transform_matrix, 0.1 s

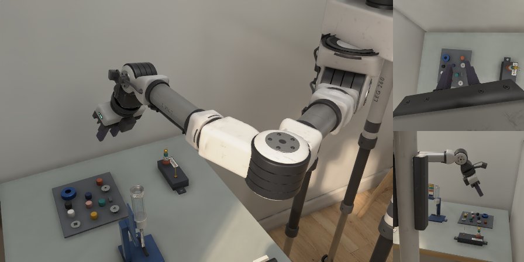R 720 -288 201, 27 -48 -83, -94 -31 -13, 30. Base. Camera 892 515 724, -39 -74 -55, -88 47 0
matrix: 0.194 -0.942 0.272 0.720 -0.820 -0.309 -0.483 -0.288 0.539 -0.130 -0.832 0.201; gripper: 0.030
base: 0.000 0.000 0.000

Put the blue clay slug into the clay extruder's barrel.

matrix: 0.316 -0.882 0.351 0.752 -0.740 -0.460 -0.491 -0.284 0.594 -0.105 -0.797 0.174
